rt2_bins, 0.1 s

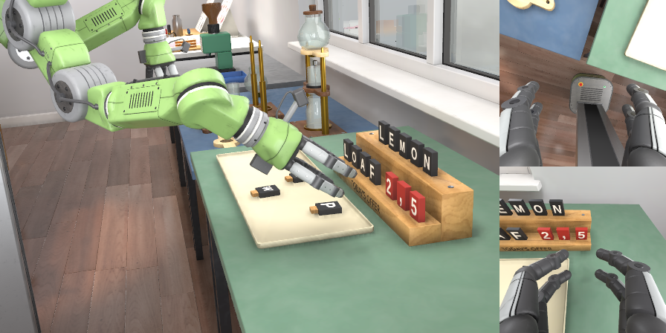R 442 -563 128, 78 -19 -59, -21 -98 4, 40, tips 18 -28 147, 18 28 147, -18 27 146, -18 -27 146. L 345 169 147, 6 -5 -100, 10 -99 5, 126, tips 18 74 147, 18 -74 147, -18 -74 147, -18 74 147. Base. Camera -14 -1406 460, 33 89 -31, 93 -36 -8

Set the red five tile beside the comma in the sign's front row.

0 115 130 134 128 128 128 174 128 128 128 128 128 128 128 128 128 128 128 128 128 128 128 128 128 128 0 128 128 128 128 128 128 128 128 128 128 128 128 128 128 128
